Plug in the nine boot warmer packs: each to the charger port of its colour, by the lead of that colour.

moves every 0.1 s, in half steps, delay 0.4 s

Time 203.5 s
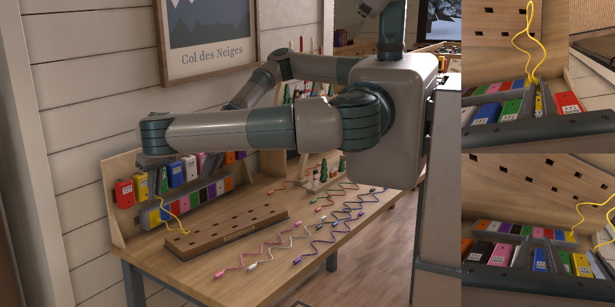C519 R468655625463586534433500426026e540569668 L424663604481597518432500427012e453583513

hold
hold
L495504509
L492504515498498500500
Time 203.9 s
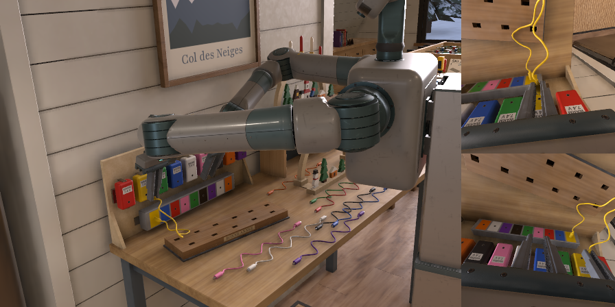C519 R468654625463587534433500426026e540569668 L423665606481596518433500426012e454584515

L489504519
L487502518
L483502520
L477502521
L475504523
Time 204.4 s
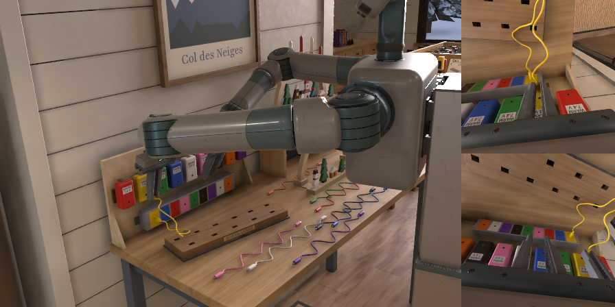C519 R468654625463587534433500426026e540569668 L422665607481597517433500426012e454584518

L472504528
hold
hold
L488504510
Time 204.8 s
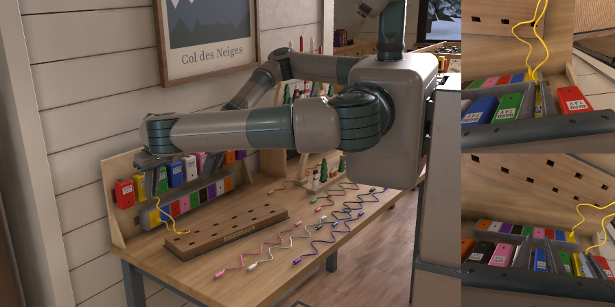C519 R468654624463586534433500426026e540569668 L420665609482597516433500425012e456585522

L497504504
L498504502
hold
L499504504
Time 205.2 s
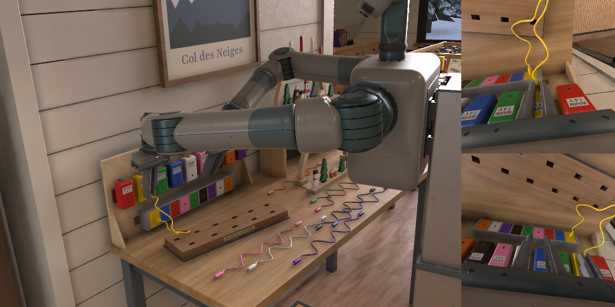C519 R468654624463586534433500426026e540569668 L419665610483597515433500425012e457585524

hold
hold
hold
L499504506500502500515
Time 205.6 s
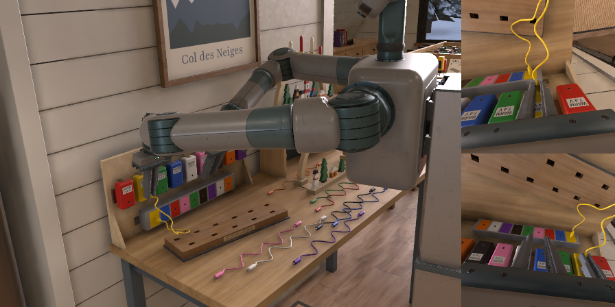C519 R467655625463587534433500426026e540569669 L419665610481597516434500425012e455584521

hold
L499504504
hold
R507504505500502500500 L500492500500496500500
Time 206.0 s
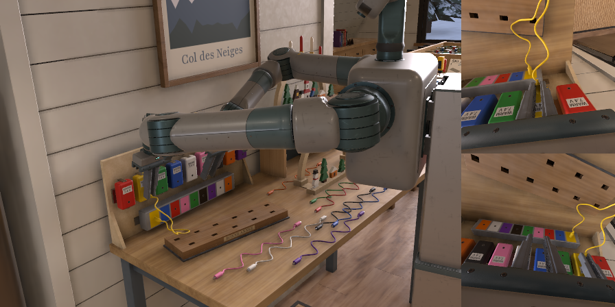C519 R468655625463587534433500426026e540569668 L419665610481597517433500425017e455584521

R521506509500506500500 L505472497500488500500
R535506513500512500500 L511456495500478500500
R540508516498516500500 L515452494500466500500
R542508516498518500500 L521458497500458500500
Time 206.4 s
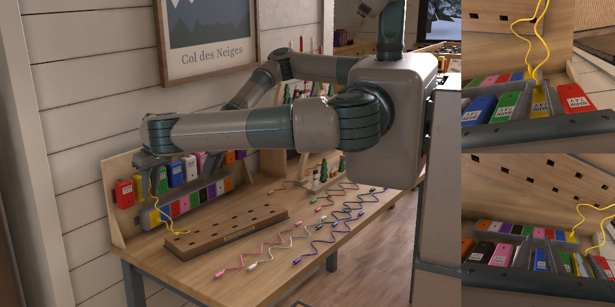C519 R468655625463587534433500426026e540569668 L419665610481597517433500426027e455584521

R542508516500518500500 L524468499500452500500
R544508516500516500500 L530482504498452500500
R544506516500518500500 L533494507498450500500
R546506519500518500500 L537502509500450500500
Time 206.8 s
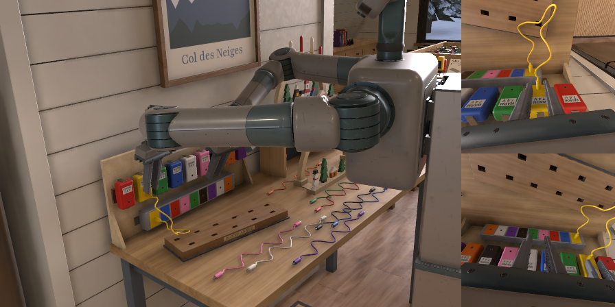C519 R474655627466587536427500432026e542570671 L422656608478597514447500415027e455579520

R546506519500518500500 L541510510500450500500
R548506519500518500500 L545512510500452500500
R548506517500518500500 L545516510498452500500
R550506519500518498500 L544518514500452500500
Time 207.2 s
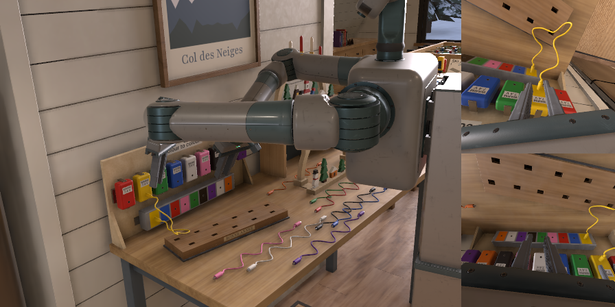C519 R482656629469587540420499440026e545570673 L427654609475597506474500403027e456577524

R550506517500518498500 L544518514500450500500
R550504519500518498500 L544520516500450500500
R550504517500518500500 L544520516500450500500
R552504519500518500500 L544522516498452500500
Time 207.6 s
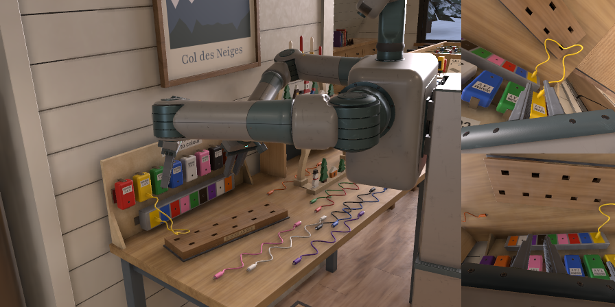C519 R490656632474586543414499449026e547571675 L435655610474597499503500400027e458578530

R552504519498518500500e509496507 L544522518500454500500
R548504519498516500500e507494505 L542522518500458500500e508502513
R542504518500514500500 L538520517500462500500e513510522
R536504515500512498500 L530518514498470500500
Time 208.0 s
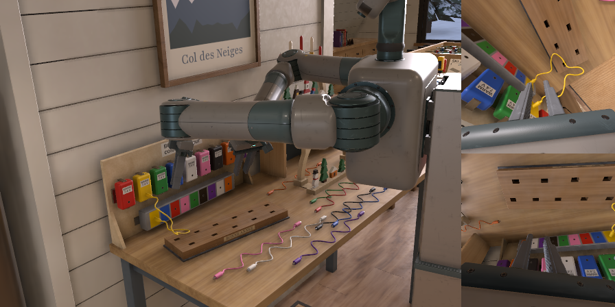C519 R499656635479586546409500458026e550572677 L443658613475596491532500405027e462580537

R527500512500510498500 L524512514498478498500
R519504509 L515510508500486500500
hold
R503504505 L501506504
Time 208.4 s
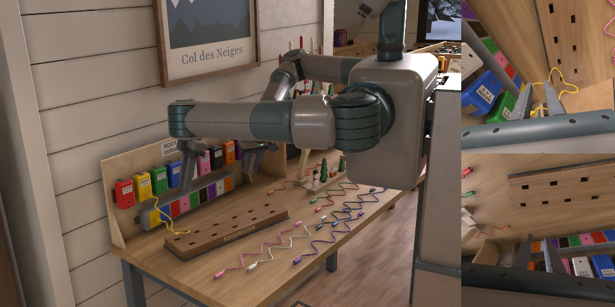C519 R507656637482587547406499466026e554572680 L450661615478597486553500415027e466583544

hold
hold
hold
B500499499
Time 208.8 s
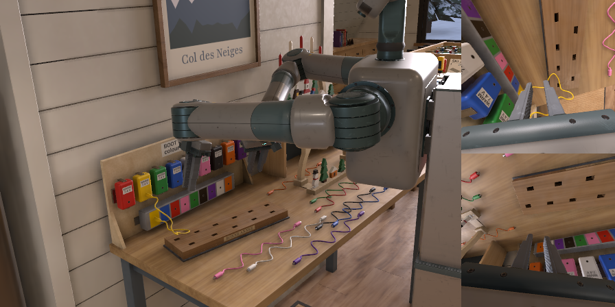C519 R510656638484587547405500469026e555572680 L452662616479597485559500419027e467583545

B499492490
B498478474
B496463457
B495451444
B494445436
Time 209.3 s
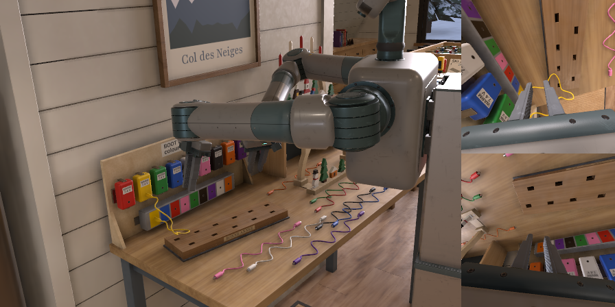C519 R511656639485586548405500470026e557572682 L453662618479597485558500418027e467584547

B495444435
B496449440
B496459452
B496473467
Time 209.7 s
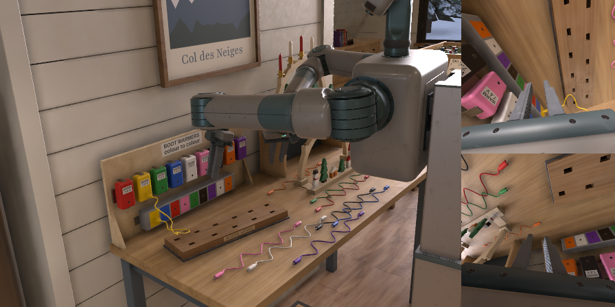C519 R541657669493587549401500485026e593572702 L481663657477597488544499410027e484583583

B497488485
hold
hold
hold
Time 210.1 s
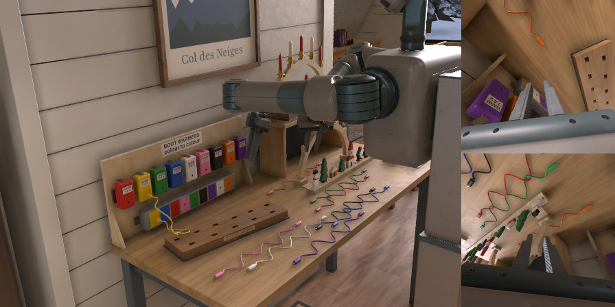C519 R574656691499587549400499499026e626572715 L512662688474596491531500405027e501583612

hold
hold
hold
hold
